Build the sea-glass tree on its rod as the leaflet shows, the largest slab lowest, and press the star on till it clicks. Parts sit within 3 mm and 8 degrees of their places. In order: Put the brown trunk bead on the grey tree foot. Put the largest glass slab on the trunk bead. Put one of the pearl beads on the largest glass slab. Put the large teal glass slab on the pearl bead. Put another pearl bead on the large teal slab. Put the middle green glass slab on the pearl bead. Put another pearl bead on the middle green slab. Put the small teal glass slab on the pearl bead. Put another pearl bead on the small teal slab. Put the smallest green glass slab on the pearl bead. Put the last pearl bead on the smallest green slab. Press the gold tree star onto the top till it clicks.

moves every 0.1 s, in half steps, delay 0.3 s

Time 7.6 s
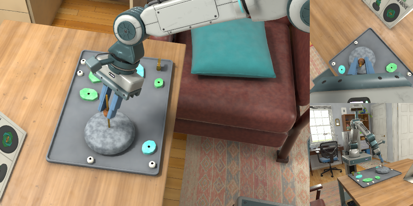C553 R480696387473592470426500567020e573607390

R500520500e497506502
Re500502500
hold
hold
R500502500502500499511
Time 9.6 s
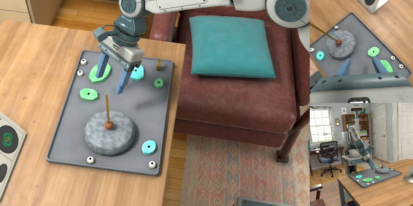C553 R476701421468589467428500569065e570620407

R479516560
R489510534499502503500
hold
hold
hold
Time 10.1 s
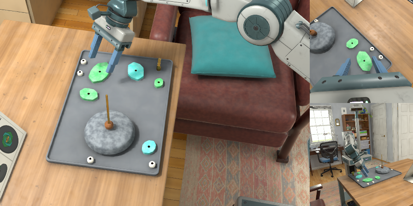C553 R469706440465587465430501571065e565641417

R494526501
R491548500
R494554501
R498538501
R500520500
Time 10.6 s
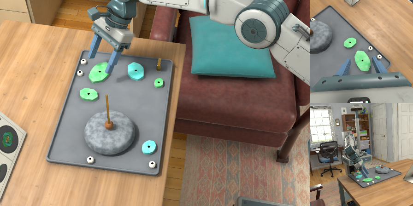C553 R468710440465587465430500571065e564645417

R500510500
hold
hold
R500502500500500500460
R500502500500500500460
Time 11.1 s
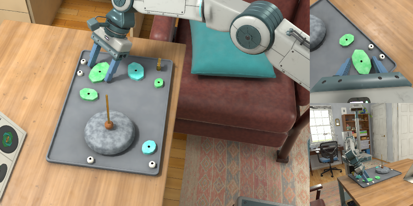C553 R468716440465587465430500571065e563647417

R500502500500500500460
R500502500500500500490
R501496497500500500490
R503468489500500500490
R505436476
R509418456500502500500
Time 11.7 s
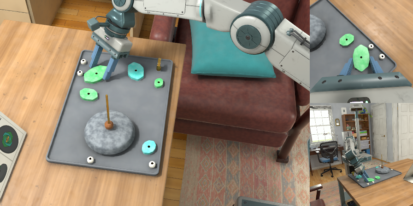C553 R468715440465587465430500571050e563647417

R514416439
R516416431500502500500e533402465
R517416428500502500500
R515416429500502500500
R514418428498502501500
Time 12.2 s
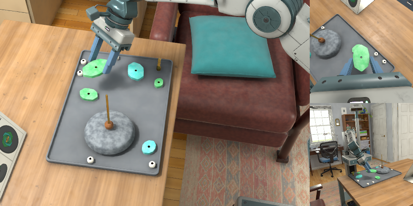C553 R471693426464587466431500572050e569625410

R517426421497502499500
R519436416499502498500
R520458406500502500500
R522482400500502500500
R520498413
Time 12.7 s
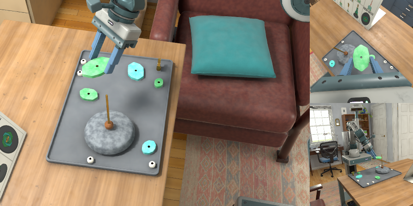C553 R475674408463587466433500574050e578606398

R514502435
R507504464
hold
hold
hold
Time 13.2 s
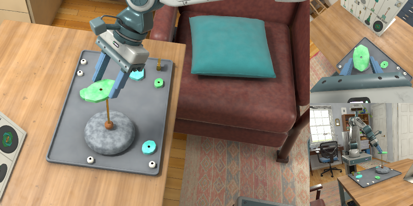C553 R480672388463587467433500574050e583597388

hold
R502502503500490500500
R503502505500476500500
R504502507500468500500
R505502509500466500500
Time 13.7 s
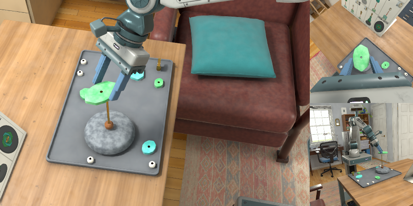C553 R480672388464587466431500573050e583598389

R507502508500464500500
R507502508500464500500
R504502507500470500500
R502502503498478501500
R503502501500488500500
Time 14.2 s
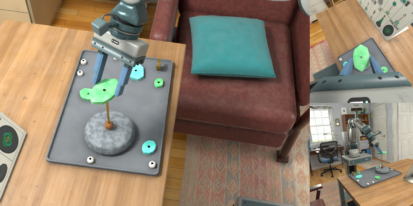C553 R481672390476587457412500548050e578604394

hold
hold
hold
R499504498
R498508497
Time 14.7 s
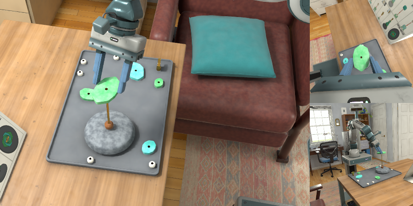C553 R482672391481587454408500538050e576606396

R499512498
R500516500
R500518500
R500522500
R500540500
R500560500e493514516
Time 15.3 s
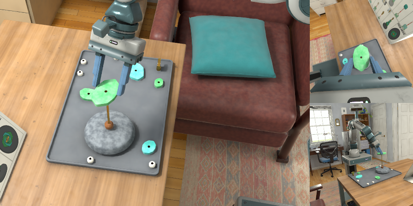C553 R481675390481587454408500538050e576607396

R500570500
R500570500
R500572500
R500570500
R500558500
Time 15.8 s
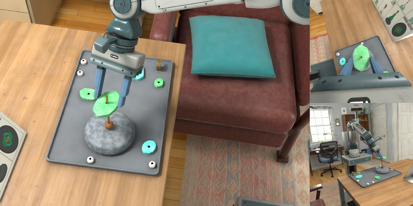C553 R481688390481587454408500538050e573611399

R500542500
R500522500
R500508500
hold
hold
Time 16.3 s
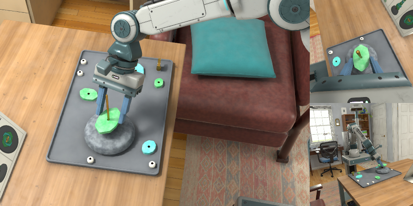C553 R481703390481587454408500538050e570615401

R500502500499500498510
hold
hold
hold
R509494508501504502500
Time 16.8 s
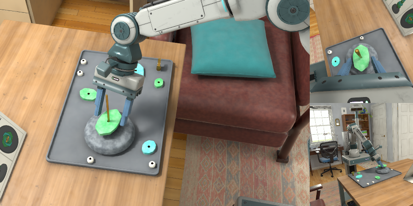C553 R481703390481587454408500538060e570616401

R523476524501514502500
R534468520500524500500
R541478495500530500500
R542494469500532500500
R545502454500532500500
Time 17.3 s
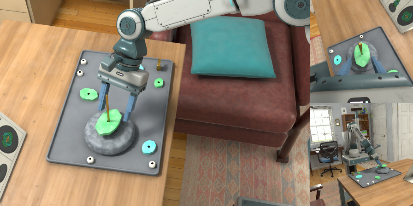C553 R486698393477587456412500547060e576609401

R546508451499534498500
R542512453502534496500
R542516453505532493463
R543520450505532493500
R544522452505532493500
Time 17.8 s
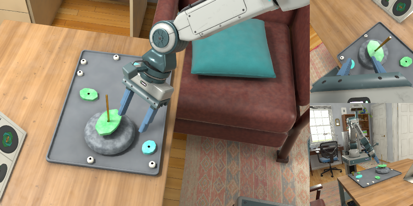C553 R497699383465587466430500572060e587596391

R542522456505532493500
R535520460505528493500
R528518468504522495500
R519512480502516496500
hold
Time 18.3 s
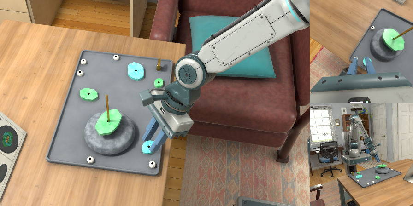C553 R508704371463591480454500589023e591589377

hold
hold
R490526494
R481550488
R482554489
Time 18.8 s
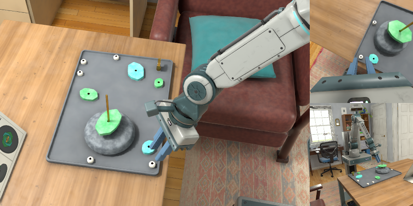C553 R511705368463592484460500592023e592588373

R491540496
R500522500
hold
R502504499
hold
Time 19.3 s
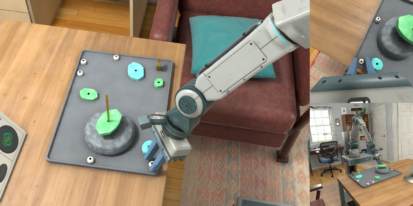C553 R507715367463592484460500592023e584594376

R502504499500500500477
hold
hold
hold
R500498500
R496470505
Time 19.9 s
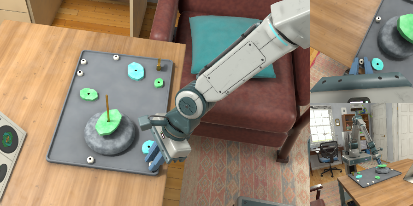C553 R508715366463592484460500592015e584594376

R488438511
R480418521e538472483
R468412529e534478490
R462410535e527484494
R462410535
R462410535
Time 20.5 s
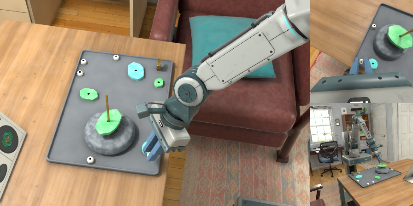C553 R504701369463592484460500592015e591589372

R460414539
R449430547
R441450554
R445474552
R456492541
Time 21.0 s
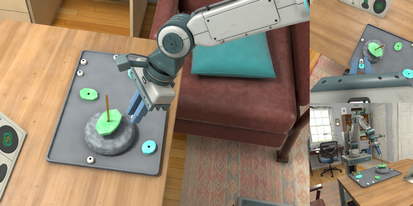C553 R494677379463592484460500592015e592588373

R476502523
hold
R500502500
hold
hold
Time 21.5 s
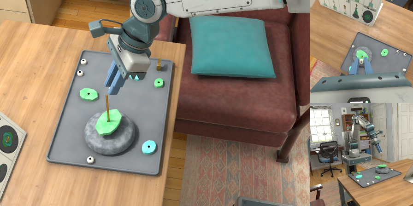C553 R483672389464592484460500592015e585593377

hold
R488504495
R476508491
R482514492
R494516497
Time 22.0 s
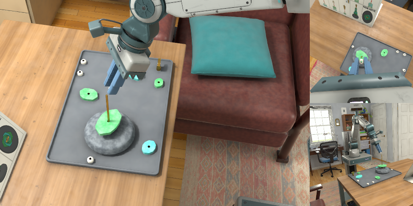C553 R482672389463592484460500592015e584594377

R502518499
R500522500
R500538500
R500554500
R500566500
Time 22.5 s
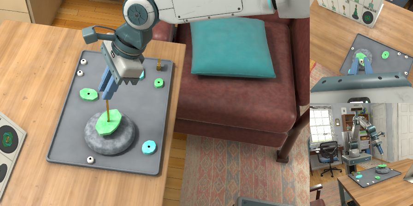C553 R479676388463592484460500592015e581596376

R500568500
R500568500
R500564500
R500554500
R500538500
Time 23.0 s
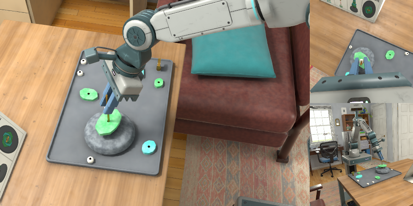C553 R479692388463592484460500592015e577600378

R500520500
hold
hold
hold
R500504500502500499510
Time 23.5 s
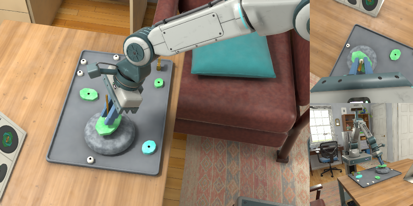C553 R479700388463592484460500592015e574602379

hold
hold
R500502500
R515492510
R538476527
R549474555498502501500e544470528
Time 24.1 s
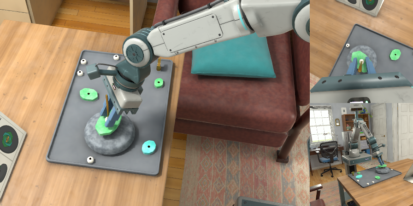C553 R479700388464592484460500592025e574602379

R545494583499504498500e532486544
R535516602499506498500e514502549
R529524608500506500500e507510549
R529524608500508500540e505514550
R526524607500508500540
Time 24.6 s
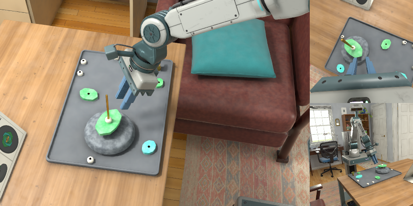C553 R489698404463592485463500593025e581598387

R526524607502506499536
R526524607502506499500
R525522596500506500500
R521518578500506500500
R514512549
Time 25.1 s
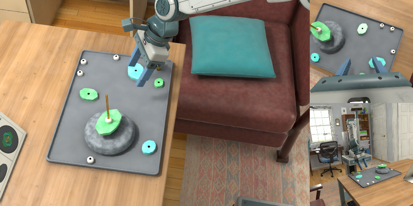C553 R496703433463592488468500595077e581604401

R506506522
hold
hold
hold
R483526494
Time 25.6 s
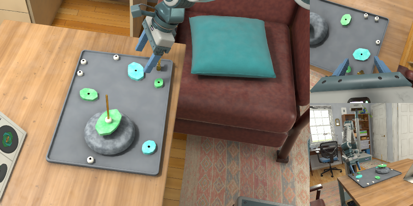C553 R499706445462592489471500596077e582607407

R467548491
R470554492
R486540496
R497522499
hold
hold
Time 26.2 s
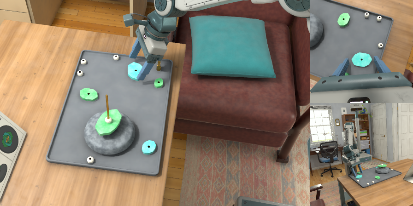C553 R494714443463592489471500596077e576614408

hold
R500502500500500500460
R500502500500500500460
R500502500500500500460
R500502500500500500490
R499484494500500500490
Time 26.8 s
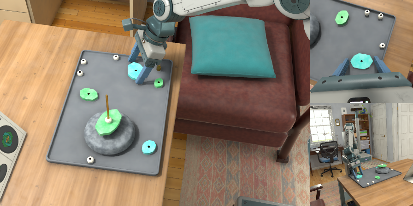C553 R494716443463592489471500596070e576614408

R495450482500498500490
R490424462500496500500
R485416442500494500500
R480420429500492500500
R479420422499490498500
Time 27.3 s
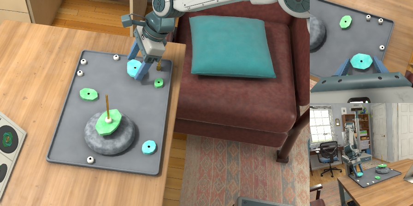C553 R493704438463592488469500595070e578609404

R479418422499490498500
R480418424500490500500e519468461
R479422422500490500500
R478430416500490500500
R474448406500492500500
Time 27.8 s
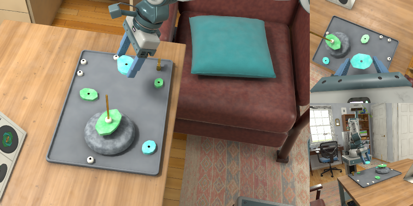C553 R488684419464592485462500592070e582599391

R472470398500492500500
R473490405500494500500
R478502421498496501500
R486504446498496501500
hold
